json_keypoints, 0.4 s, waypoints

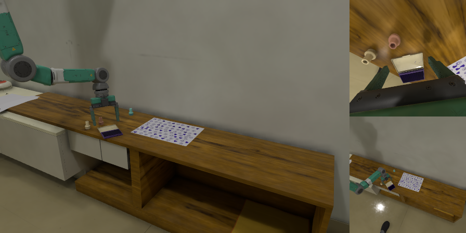R 342 -146 38, -13 -21 -97, 85 -53 0, 104. Base. Camera -540 -1032 552, 81 46 -38, 49 -87 0
{"arm": {"points": [357.5, -120.7, 154.1, 289.7, -112.6, 37.6, 394.7, -178.6, 37.9]}, "base": [0.0, 0.0, 0.000]}

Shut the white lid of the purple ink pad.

{"arm": {"points": [357.9, -120.4, 137.4, 290.2, -112.3, 20.9, 395.2, -178.3, 21.2]}}
